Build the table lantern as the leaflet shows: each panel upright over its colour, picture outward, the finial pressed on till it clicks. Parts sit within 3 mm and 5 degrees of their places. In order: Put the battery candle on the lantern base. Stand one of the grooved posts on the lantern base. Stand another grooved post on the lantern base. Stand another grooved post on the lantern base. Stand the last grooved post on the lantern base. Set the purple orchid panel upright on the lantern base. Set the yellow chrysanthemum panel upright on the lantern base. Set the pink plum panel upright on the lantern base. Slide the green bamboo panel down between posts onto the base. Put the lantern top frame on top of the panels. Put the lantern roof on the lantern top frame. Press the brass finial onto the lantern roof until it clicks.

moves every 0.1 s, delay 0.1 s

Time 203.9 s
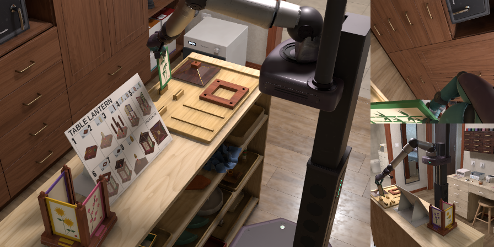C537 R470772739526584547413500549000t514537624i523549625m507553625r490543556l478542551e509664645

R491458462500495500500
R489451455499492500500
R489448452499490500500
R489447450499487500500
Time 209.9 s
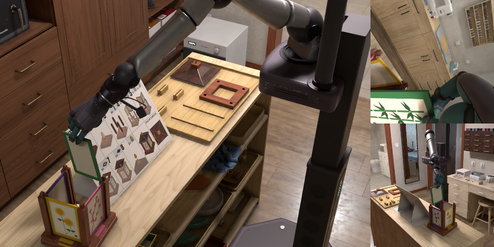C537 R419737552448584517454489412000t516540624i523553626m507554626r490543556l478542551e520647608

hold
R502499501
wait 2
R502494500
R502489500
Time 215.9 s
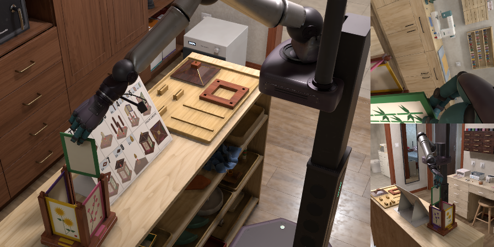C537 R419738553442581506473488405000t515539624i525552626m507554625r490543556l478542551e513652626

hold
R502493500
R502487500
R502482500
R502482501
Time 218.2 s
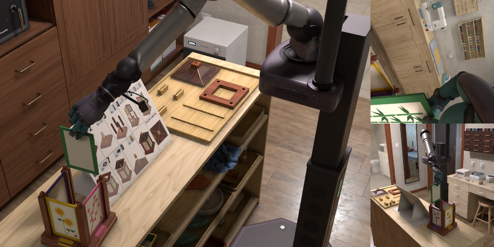C537 R419733553441580508465483408000t515539624i525552626m507554625r490543556l478542551e518646619

R502504500t503515494i496490495
R502505500
R502506500
R502506501
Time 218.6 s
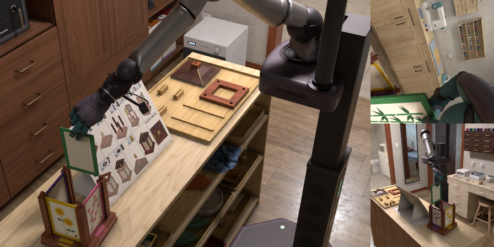C537 R419734552440580508465483408000t515538624i523552625m507553625r490543556l478542551e517646618

R502506501
R502505501
R502505501
R502504501
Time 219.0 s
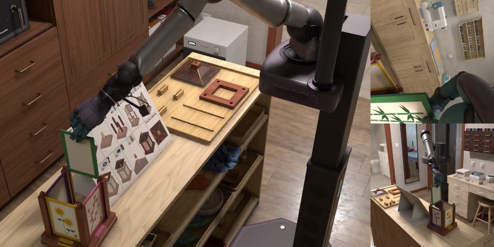C537 R419736553440580508465483408000t515539624i523552625m507553625r490543556l478542551e517647618

R502503500
R502498500
hold
hold
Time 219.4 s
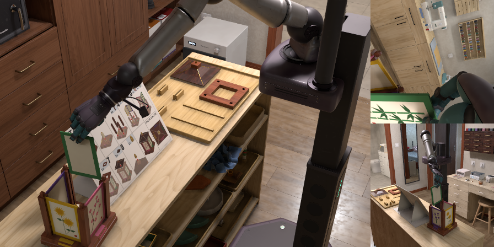C537 R419737553440580508465483408000t515538624i523552625m507553625r490543556l478542551e517648618

hold
R502499501
hold
R502498501
R502493501
R502489500
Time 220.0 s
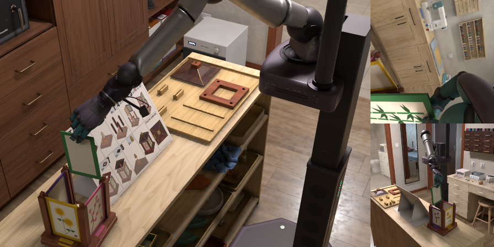C537 R419736553440580508465483408000t515538624i523552625m507553625r490543556l478542551e517647618

R502485500
R502485501
hold
R501494501
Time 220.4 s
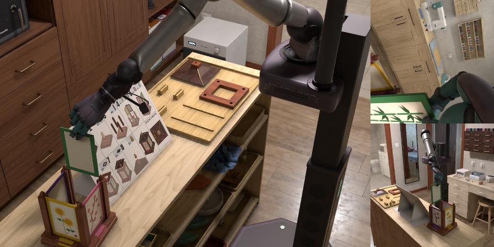C537 R419733553440580508465483408000t515538624i523552625m507553625r490543556l478542551e518645619

hold
hold
hold
hold
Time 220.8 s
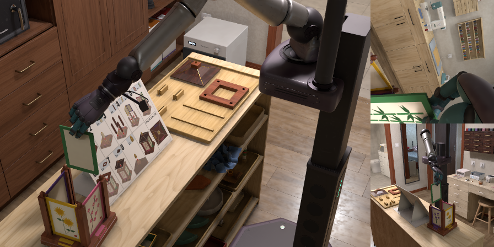C537 R419732553440580508465483408000t515538624i523552625m507553625r490543556l478542551e518645619

R502500500501499501500
R503503500502498502500
R503505500503498502500
R502506500502499501500
R502506500
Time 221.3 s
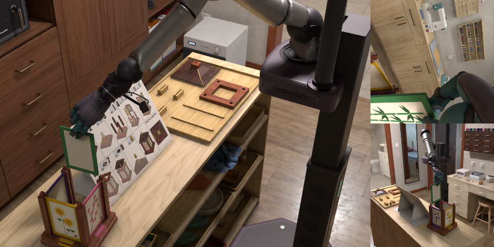C537 R419733552439579509467484407000t515538624i523552625m507553625r490543556l478542551e518645618

R502506500
R502506500
R502506500
R502506500
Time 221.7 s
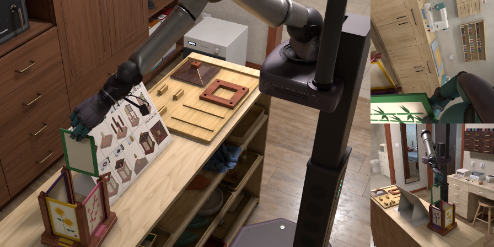C537 R419735552439578509466485407000t515538624i523552625m507553625r490543556l478542551e517647617

R502506501
hold
Rt503515495i498491496m499493496
hold
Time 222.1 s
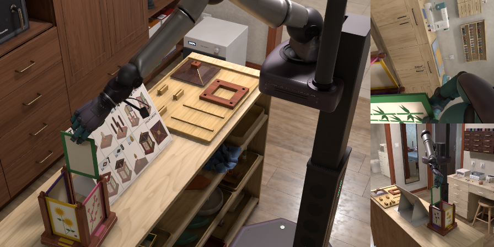C537 R419737552439579509466485407000t515538624i523552625m507553625r490543556l478542551e517648617

R502499500
hold
hold
hold
R502493501
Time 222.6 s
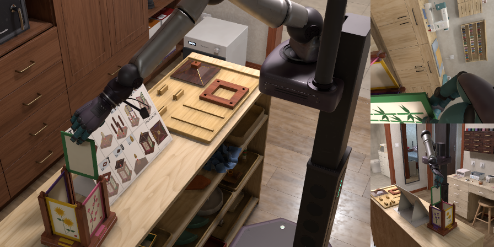C537 R419738552439579509467485407000t515538624i523552625m506553625r490543556l478542551e517648617

R502487501
R502482501
R502482500
R502487500
